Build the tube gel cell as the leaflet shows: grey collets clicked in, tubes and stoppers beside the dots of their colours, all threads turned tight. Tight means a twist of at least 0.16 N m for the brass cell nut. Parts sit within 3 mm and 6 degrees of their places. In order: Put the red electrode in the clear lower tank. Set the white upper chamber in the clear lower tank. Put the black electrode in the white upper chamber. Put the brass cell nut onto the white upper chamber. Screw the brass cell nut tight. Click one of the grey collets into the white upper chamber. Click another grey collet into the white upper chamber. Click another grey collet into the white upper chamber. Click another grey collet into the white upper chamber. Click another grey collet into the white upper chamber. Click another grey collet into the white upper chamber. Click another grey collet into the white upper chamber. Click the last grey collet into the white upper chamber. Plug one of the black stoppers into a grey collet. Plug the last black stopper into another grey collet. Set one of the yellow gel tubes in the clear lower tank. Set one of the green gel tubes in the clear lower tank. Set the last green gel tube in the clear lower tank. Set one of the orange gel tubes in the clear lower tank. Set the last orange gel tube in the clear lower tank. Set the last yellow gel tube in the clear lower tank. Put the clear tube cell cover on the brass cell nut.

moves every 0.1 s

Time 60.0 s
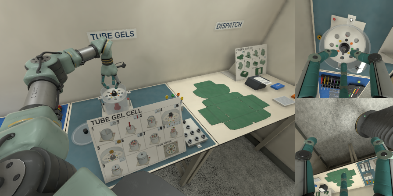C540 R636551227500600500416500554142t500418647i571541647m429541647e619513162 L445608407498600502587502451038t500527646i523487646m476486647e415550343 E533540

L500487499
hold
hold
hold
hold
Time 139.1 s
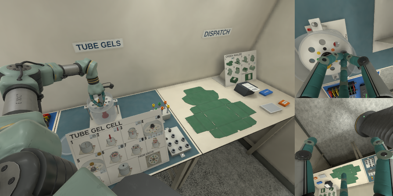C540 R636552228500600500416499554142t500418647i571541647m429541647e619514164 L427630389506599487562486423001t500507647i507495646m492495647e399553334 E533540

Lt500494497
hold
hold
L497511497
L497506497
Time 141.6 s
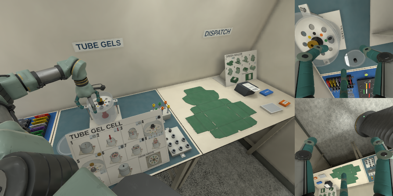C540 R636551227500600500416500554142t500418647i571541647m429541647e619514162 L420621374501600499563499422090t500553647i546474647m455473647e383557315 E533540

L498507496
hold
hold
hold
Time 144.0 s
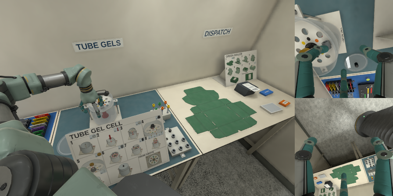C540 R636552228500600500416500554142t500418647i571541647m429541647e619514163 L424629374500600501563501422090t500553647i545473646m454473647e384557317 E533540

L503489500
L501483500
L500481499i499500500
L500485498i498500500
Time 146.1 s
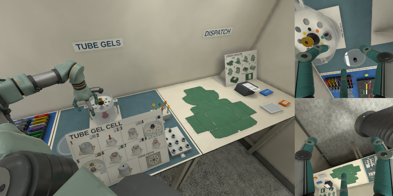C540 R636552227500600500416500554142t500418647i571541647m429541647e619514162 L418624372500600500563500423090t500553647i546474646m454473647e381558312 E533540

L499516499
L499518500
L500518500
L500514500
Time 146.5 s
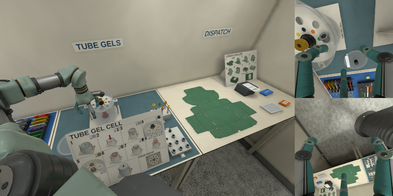C540 R636552227500600500416500554142t500418647i571541647m429541647e619514162 L418630373500600500563500423090t500553647i546474646m454473647e382558313 E533540

L500510499
L500507499
L502503499
L504500500
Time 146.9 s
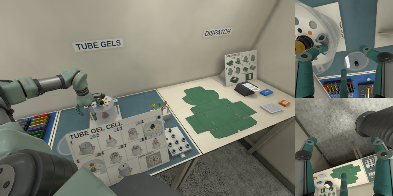C540 R636552227500600500416500554142t500418647i571541647m429541647e619514162 L418633373500600500563500423090t500553647i546474646m454473647e382558314 E533540

L505498500
L505496500
L505495500
L504494501500501500500
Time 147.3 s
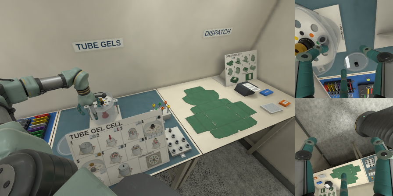C540 R636552227500600500416500554142t500418647i571541647m429541647e619514162 L420632373500600500563500423089t500553647i545473646m454473647e383558315 E533540

L504494501
L504495501
L504495500
L505495500
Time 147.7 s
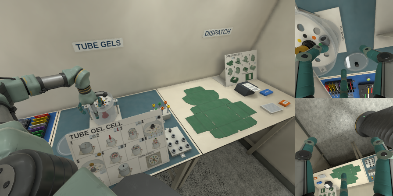C540 R636552227500600500416500554142t500418647i571541647m429541647e619514162 L421631374500600500563500422089t500553647i545474646m454473647e384557316 E533540

L505495500
L505496500
L503495500
L502493500
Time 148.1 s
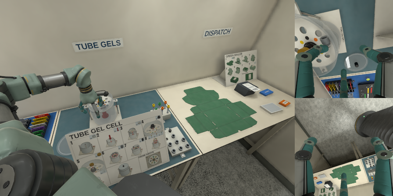C540 R636552227500600500416500554142t500418647i571541647m429541647e619514162 L423630374500600500563500422089t500553647i545474646m454473647e384557317 E533540

L501489500
L500484499
L500482499
L499483498
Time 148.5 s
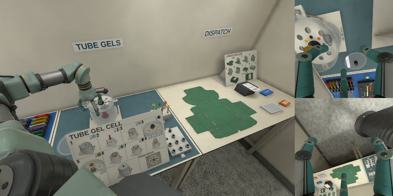C540 R636552227500600500416500554142t500418647i571541647m429541647e619514162 L423625374500600500563500422090t500553647i546474646m454473647e384557316 E533540

hold
L500494498
L500497499
hold
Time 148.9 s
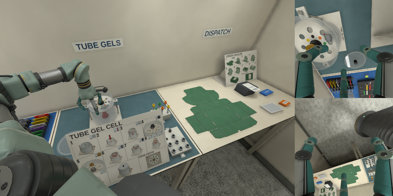C540 R636552227500600500416500554142t500418647i571541647m429541647e619514162 L423623374500600500563500422090t500553647i546474646m454473647e384557316 E533540

hold
L503499499
L506499500
L508499500
L508499500
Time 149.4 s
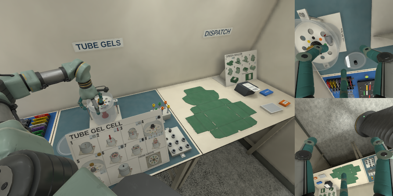C540 R636552227500600500416500554142t500418647i571541647m429541647e619514162 L424623374500600500563500422090t500553647i546474646m454473647e385556317 E533540

hold
hold
hold
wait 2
L500504499
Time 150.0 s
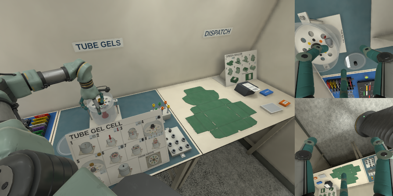C540 R636552227500600500416500554142t500418647i571541647m429541647e619514162 L426623375500600500563500422090t500553647i546474646m454473647e385556318 E533540

L500509499
L500513498
L499513498500499500500
L499510499
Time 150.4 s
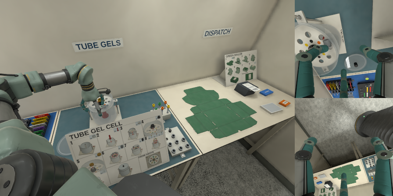C540 R636552227500600500416500554142t500418647i571541647m429541647e619514162 L426627374500600500563500422090t500553647i546474646m454473647e385556318 E533540

L499507499
L498504498
L496502498
L494502497
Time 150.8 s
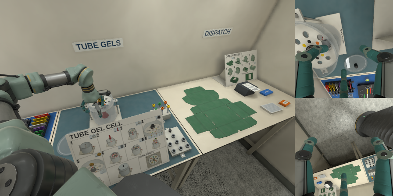C540 R636552227500600500416500554142t500418647i571541647m429541647e619514162 L425629375500600501563500423090t500553647i546474646m454473647e385556318 E533540

L493502497i500499501
L492503497
L492503497
L493503498
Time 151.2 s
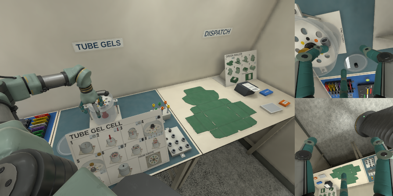C540 R636552228500600500416500554142t500418647i571541647m429541647e619514163 L423630374500600501564501423089t500553647i544474646m454473647e384557317 E533540

L493504498
L494504498i503499501
L494503498
L494500497i501500500
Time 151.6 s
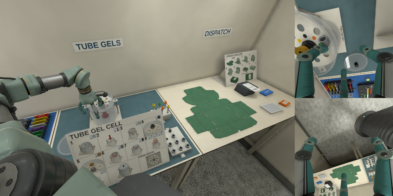C540 R636552228500600500416500554142t500418647i571541647m429541647e619514162 L421631374500600500564500423090t500553647i545473647m454473647e384557316 E533540

L495499497
L495496497
L496493497
L497486498
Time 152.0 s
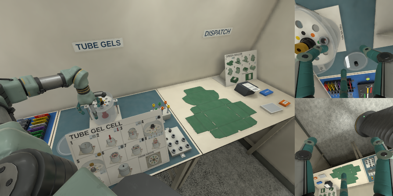C540 R636551227500600500416500554142t500418647i571541647m429541647e619514162 L419631373500600500564500423089t500553647i544472647m454473647e383558315 E533540

L500480499
L500479499
L500481499
L500488499
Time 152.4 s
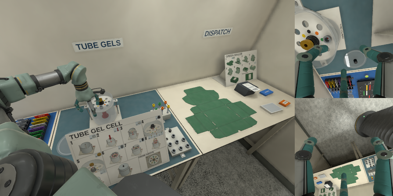C540 R636552227500600500416500554142t500418647i571541647m429541647e619514162 L419625373500600500563500423090t500553647i546473647m454473647e382557314 E533540

L500493499
hold
hold
hold
L502496503499500499500t500495500i496502500m504503500
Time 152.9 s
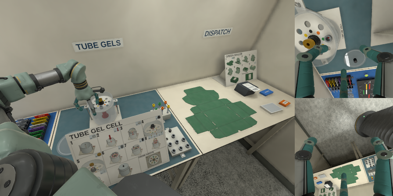C540 R636552227500600500416500554142t500418647i571541647m429541647e619514162 L419623373500600500563500423090t500553647i546473647m454473647e382557314 E533540

L505494509497500499500
L511488520494500498500i496503500m504503500
L516486528491500497500t500495500i496503500m504503500
L518487532491500497500t500495500i496503500m504503500
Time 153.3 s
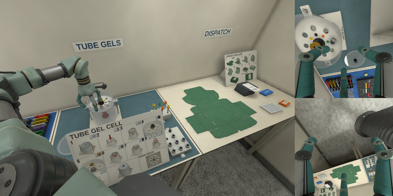C540 R636552228500600500416500554142t500418647i571541647m429541647e619514163 L422620379502600494563494423079t500548647i542476647m459476647e388555321 E533540

L518493530491500497500t500495500i496503500m504502500
L512501521494500498500t500495500i496503500m504502500
L507506511t500495500i495503500m505502500
Lt500495500i495503500m504502500
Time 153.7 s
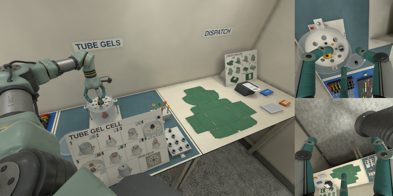C540 R636552227500600500416500554142t500418647i571541647m429541647e619514162 L427620386505599485563485424068t500541647i537479647m463479647e397552330 E533540

L500502499t500495500i495503500m504503500
Lt500494500i495503500m504503500
Lt500494500i494503500m504503500
L500499499t500494500i494503500m505502500
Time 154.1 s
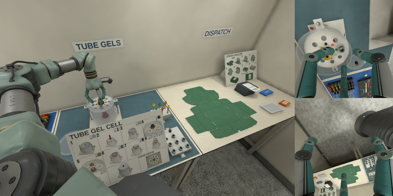C540 R636551227500600500416500554142t500418647i571541647m429541647e619514162 L427621387505599486563486424055t500534647i531483647m468482647e398553331 E533540

Lt500494500i494503500m505502500
Lt500494500i494503500m505502500
Lt500494500i494503500m504503500
Lt500494500i494503500m504503500
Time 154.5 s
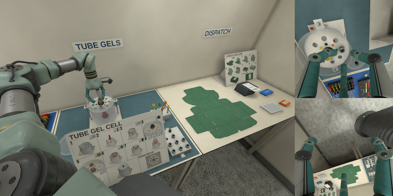C540 R636552227500600500416500554142t500418647i571541647m429541647e619514162 L427621387505599486563486424040t500527647i524486647m474484647e397553331 E533540

Lt500494500i494503500m504503500
Lt500494500i494503500m505503500
Lt500494500i494503499m505502500
Lt500494500i494504499m505502500
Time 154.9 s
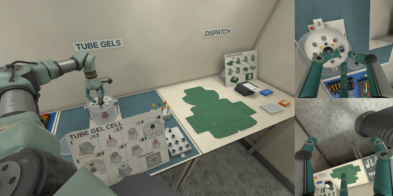C540 R636552227500600500416500554142t500418647i571541647m429541647e619514162 L427621387505599486563486424026t500519647i517490647m479488647e397553331 E533540

Lt500494500i495503500m505503500
Lt500494500i496503500m505503500
Lt500494500i496503500m505503500
Lt500494500i495503500m505503500
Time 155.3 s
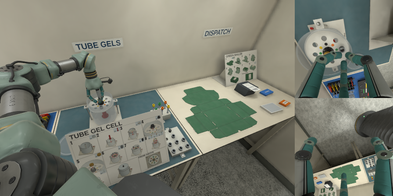C540 R636552227500600500416500554142t500418647i571541647m429541647e619514162 L427621387505599486563486424013t500512647i512493647m484491647e397553331 E533540

Lt500494500i495503500m505503500
Lt500494500i495503500m505503500
Li495503500m505503500
Lm505503499
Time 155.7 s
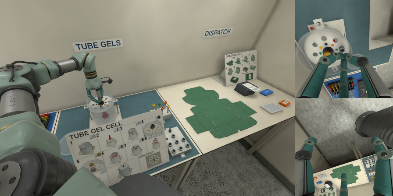C540 R636552227500600500416500554142t500418647i571541647m429541647e619514162 L427621387505599486563486424003t500506648i508495648m489494647e397553331 E533540

L500499499t500498499m505503500
L500504499i496503498m505503499
L500510499t500497498i495503497m502501499
L500517498t500495497i493504496m504502497
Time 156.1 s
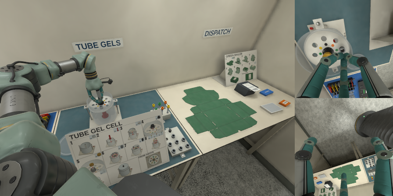C540 R636552227500600500416500554142t500418647i571541647m429541647e619514162 L427623387505599486563486424000t500507648i507496648m492496648e398553331 E533540

L500520498i493504496
L500521499t500494497i493505496m505503497
L500521499i493505496
L499519499
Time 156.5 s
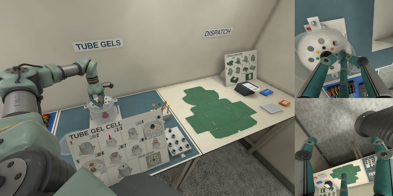C540 R636552227500600500416500554142t500418647i571541647m429541647e619514162 L427630387505599486563486424000t500506647i506496648m492495647e399555332 E533540

L499515498
L498514498t500489495i488508493m511506494
Lt500479486i475516480m524513481
Lt500470477i465522465m534520467
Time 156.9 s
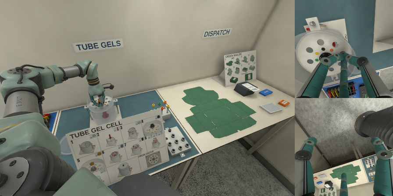C540 R636552228499600500416499554142t500418647i571541647m429541647e619514164 L427631388506599487563486424000t500505647i504495647m493496646e399556334 E533540

L497513500t500470476i465523463m535520465
Lt500470477m534520466
L497511500
L497505500t500471478
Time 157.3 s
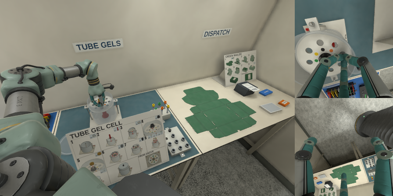C540 R636552228500600500416499554142t500418647i571541647m429541647e619514164 L428631388506599486563486424000t500504646i503495646m493497645e399556334 E533540

L497496501m534519467
L497482501
L497465500i466523464
L500448498t500481486i475517477m525514479
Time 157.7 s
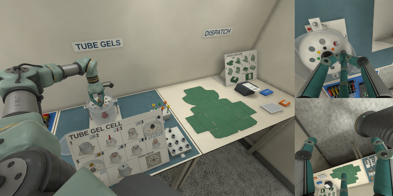C540 R636551227500600500416500554142t500418647i571541647m429541647e619514162 L428627387505599486563486424000t500504646i503495646m493497646e398554331 E533540

R499499495 L504439497t500501496i497505493m505503494
L514436501500501500500t500516501i513495500m490494501
L524439506t500516501i515493501m488492502e519476513
L540456512501502501500e530476521
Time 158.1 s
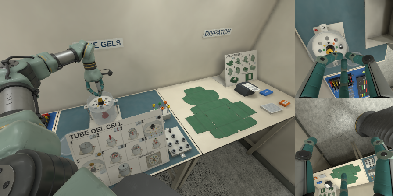C540 R636551227500600500416500554142t500418647i571541647m429541647e619514162 L431606388505599486562486423014t500517646i512493645m487493645e399548333 E533540

L552475517501502501500m494496501
L561498518501503501500
L563513517501503501500
L562523514502503501500
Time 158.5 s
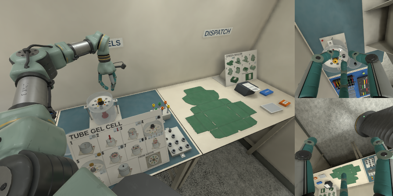C540 R636552227500600500416500554142t500418647i571541647m429541647e619514162 L450602394503599487560487421027t500522647i519489647m481489646e413544340 E533540

L562527510503503501500
L562529505503503501500
L562531500503503501500
L561531494502503501500
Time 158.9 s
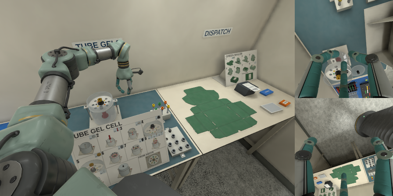C540 R636551227500600500416500554142t500418647i571541647m429541647e619514162 L471612397501599489558491419028t500522647i519489647m481489646e428548348 E533540

L560532489502503501500
L559532483502504501500
L557533478502504501500
L555532472502504500500
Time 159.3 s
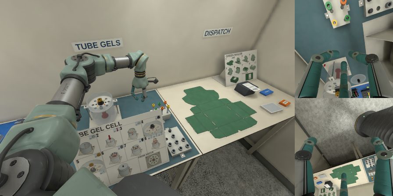C540 R636552227500600500416500554142t500418647i571541647m429541647e618514162 L491624393499600491554493416028t500522647i519489647m481489646e440553351 E533540

L552532468502503500500
L549531463502503501500
L546531459502503501500
L544530456502503501500
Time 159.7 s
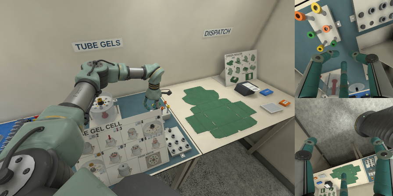C540 R636552227500600500416500554142t500418647i571541647m429541647e618514162 L509635382497600494551496414028t500522647i519489647m481489646e451560353 E533540

L542530453502503501500
L539529450502503501500
L537529448502503501500
L534528446502503501500
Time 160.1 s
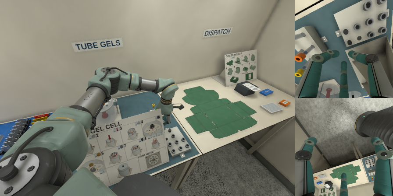C540 R636552227500600500416500554142t500418647i571541647m429541647e618514162 L523646365495600496548499412028t500522647i519489647m481489646e460566352 E533540

L532527446501503501500
L527524450501503500500
L522520456501502500500
L515514468501502500500
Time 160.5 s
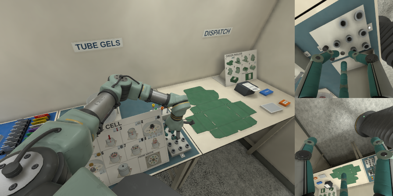C540 R636552227500600500416500554142t500418647i571541647m429541647e618514162 L534655348494600498545501411028t500522647i519489647m481489646e471573350 E533540

L509509478
L504504488
L501501495
hold
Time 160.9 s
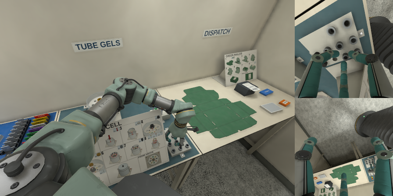C540 R635552227500600500416500554142t500418647i571541647m429541647e618514162 L537657343493600499544502410028t500522647i519489647m481489646e474575349 E533540

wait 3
L498499500
L497499500
hold
hold
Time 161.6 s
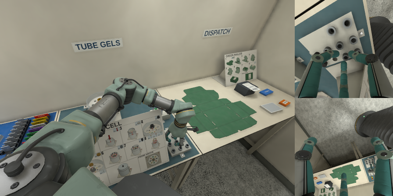C540 R635552227500600500416500554142t500418647i571541647m429541647e618514162 L536658343494600498544501410028t500522647i519489647m481489646e474575349 E533540

hold
L495501499499497500500
L492504498498493500500
L487508497497489500500
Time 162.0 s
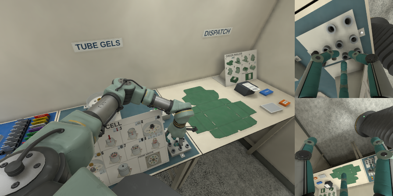C540 R635552227500600500416500554142t500418647i571541647m429541647e618514162 L535659342494600497548500413028t500522647i519489647m481489646e473576349 E533540

L485511496497487500500
L487513497498489500500
L492513498
L497509499
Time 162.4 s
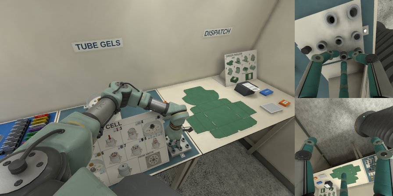C540 R635552227500600500416500554142t500418647i571541647m429541647e618514162 L532663342494600494558498419028t500522647i519489647m481489646e469579349 E533540

hold
hold
Lt500496500i497502500m503502500
Lt500495500i496503500m504502500
